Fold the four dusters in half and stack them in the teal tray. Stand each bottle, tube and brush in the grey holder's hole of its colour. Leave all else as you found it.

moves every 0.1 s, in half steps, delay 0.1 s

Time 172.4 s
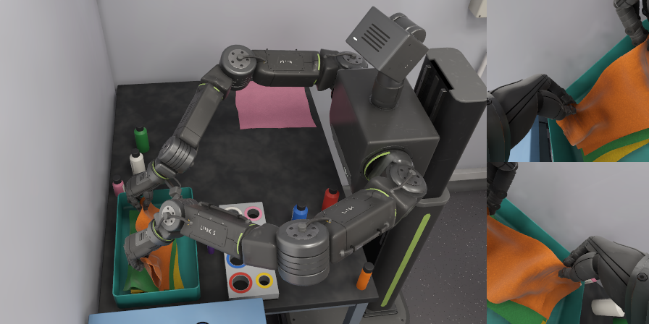C547 R441750445496600499401496488000t513531606i518542605m506542606r489539602l476540592e501690514 L446750407497600500599503512000t512466605i518457606m503460607r490462602l477460591e533685371

R518468507500500494500 L516468503
R520468507 L520468503500500496500
R522468507502500496500 L520468501
R524470505 L522470501
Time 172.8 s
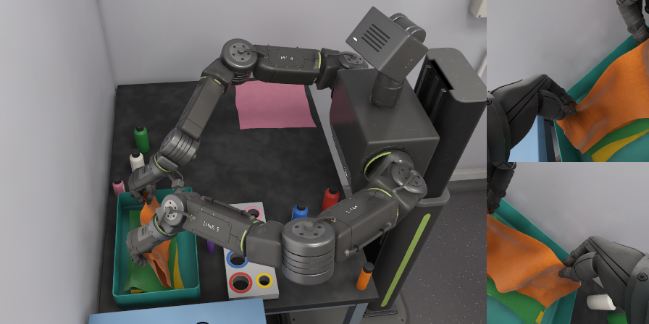C547 R444745446499600500401498488000t513531606i518542605m506542606r489539602l476540592e502686516 L449745407499600500599501512000t512466605i518457606m503460607r490462602l477460591e535682370

R524472507 L522472503500502498500
R524472507500500498500 L524472503
R526474507 L526474503
R528476505 L528474503
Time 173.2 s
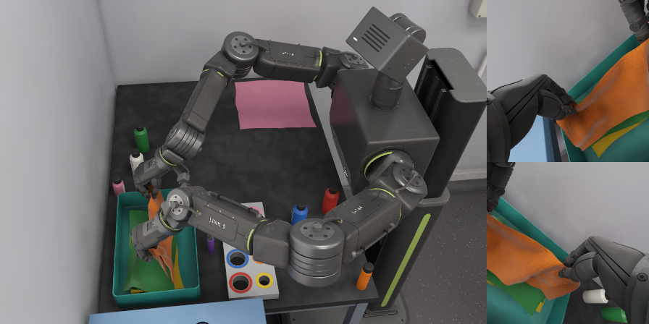C547 R448740447500600501401500488000t513531606i518542605m506542606r489539602l476540592e502683519 L453740407499600500599501511000t512466605i518457606m503460607r490462602l477460592e537680368

R530476504 L530476506
R532478506 L532478506e514484493
R534478506 L532478506
R532480506 L532480506
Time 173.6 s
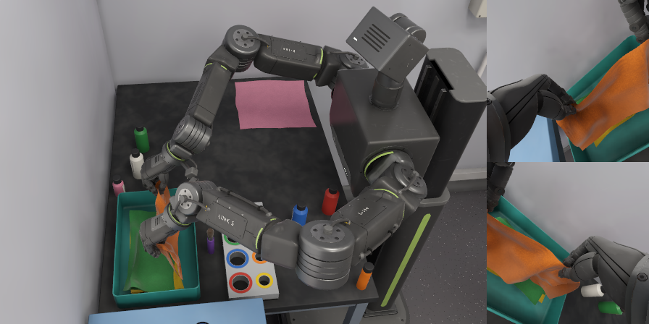C547 R453736448500600500401500488000t513531606i518542605m506542606r489539602l476540592e503679521 L458736408499600500599501511000t512466605i518457606m503460607r490462602l477460591e541678366

R528484505 L528484505
R524488505 L524488505
R518492503 L518490505
R512494503
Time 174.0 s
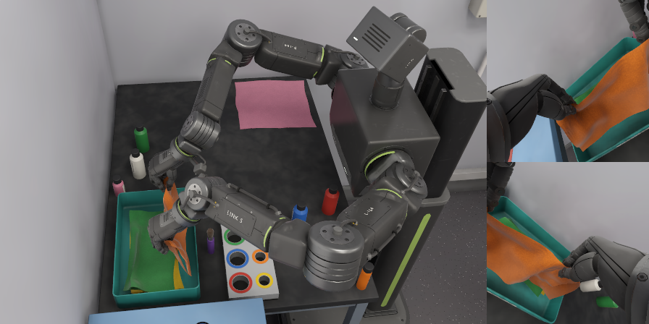C547 R458733448500600500401500488000t513531606i518542605m506542606r489539602l476540592e504677523 L462734409499600500599501511000t512466605i518457606m503460607r490462602l477460591e544676364

L508496502
L504498502
hold
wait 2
R502498504 L502498500
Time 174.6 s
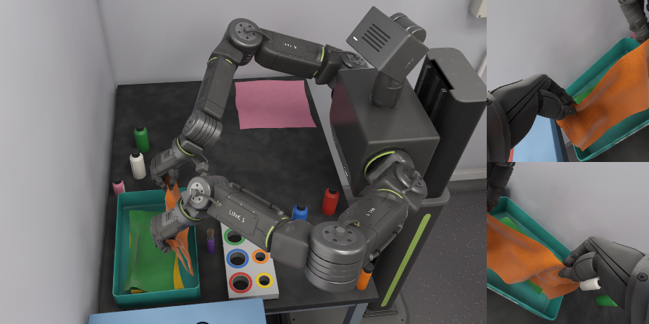C547 R458733448500600501401500488000t513531606i518542605m506542606r489539602l476540592e504676523 L463733409500600500599500511000t512466605i518457606m503460607r490462602l477460591e545676363

hold
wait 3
R502498504 L502498500
R502498506 L502498498
hold
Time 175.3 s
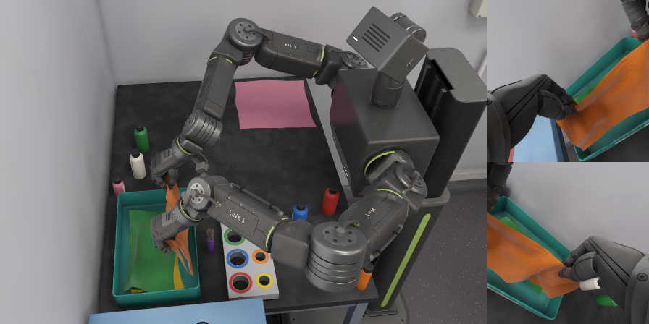C547 R458733449500600501401500488000t513531606i518542605m506542606r489539602l476540592e504676524 L463733408500600500599500511000t512466605i518457606m503460607r490462602l477460591e545676363

hold
hold
hold
R502500504
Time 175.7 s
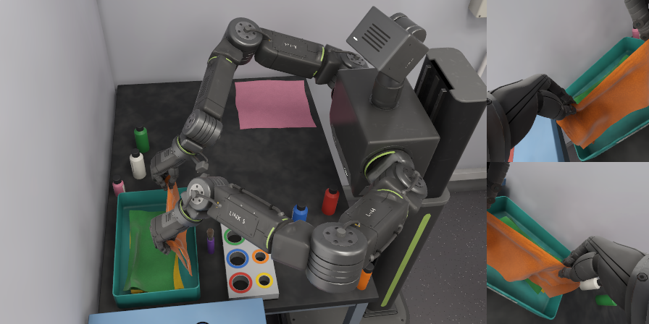C547 R458733449500600501401500488000t513531606i518542605m506542606r489539602l476540592e504676524 L463733408500600500599500511000t512466605i518457606m503460607r490462602l477460591e545676363

L504498500
hold
R502498504
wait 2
R502498504 L502500500
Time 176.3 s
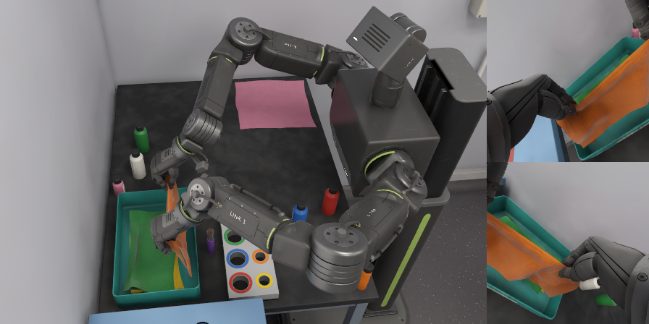C547 R458733449500600501401500488000t513531606i518542605m506542606r489539602l476540592e504676524 L463733408500600500599500511000t512466605i519457606m503460607r490462602l477460591e545676363

R502498506 L502500498
hold
L502498498
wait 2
R502500504 L502500500
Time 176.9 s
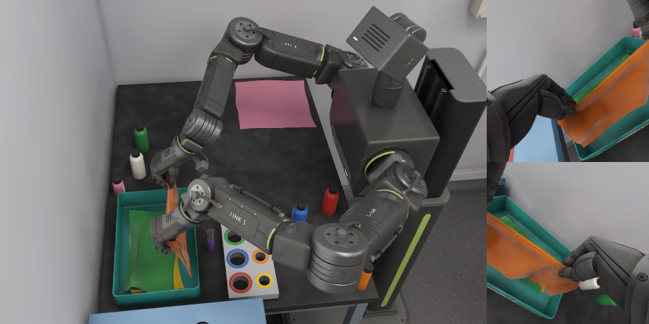C547 R458733449500600500401500488000t513531606i518542605m506542606r489539602l476540592e504676525 L463733408500600500599500511000t512466605i519457606m503460607r490462602l477460591e545676363

R502502504 L502502500
R502506504 L504506500
R504510504 L504508500
R504514504 L504512502
R504518504 L504516502498498500500
